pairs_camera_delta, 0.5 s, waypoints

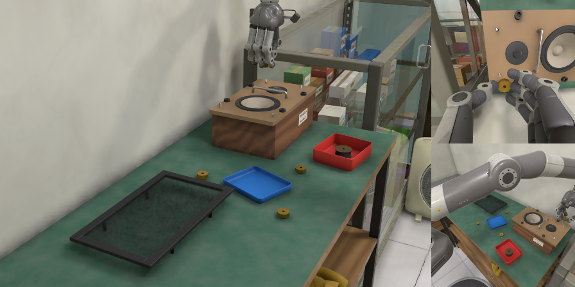R 160 -268 1759, -2 93 36, -57 29 -77, 24, tips 0 -21 175, 30 17 177, 0 26 179, -30 17 177. Base. Camera 683, -1 -91 -41

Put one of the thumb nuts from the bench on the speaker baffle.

position x=+3 y=+5 z=+12 rotation rx=-0.1 ry=-4.9 rz=-2.0 grip=-15 thumb thumb_x=+0 thumb_y=+6 thumb_z=-2 index index_x=+0 index_y=+1 index_z=+0 middle middle_x=+0 middle_y=-11 middle_z=-3 ring ring_x=+0 ring_y=+1 ring_z=+0 | base forward=+0 left=+0 turn_left=+0.0
